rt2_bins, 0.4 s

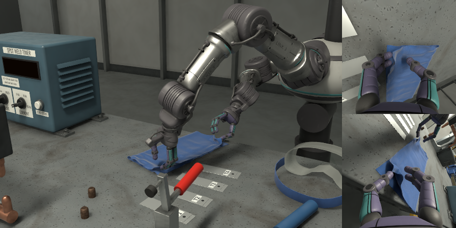R 202 281 887, 8 89 -45, 61 31 73, 18, tips 0 -15 96, 8 14 97, -8 14 97. L 245 507 890, 33 -8 -94, 92 -20 34, 23, tips 0 18 96, 8 -16 97, -8 -17 97. Camera -191 1132 1272, 51 -79 -33, -84 -54 -2

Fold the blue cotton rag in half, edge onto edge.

0 123 103 134 143 161 118 199 128 128 128 128 128 128 128 128 128 128 119 146 132 143 127 186 128 128 128 128 128 128 128 128 128
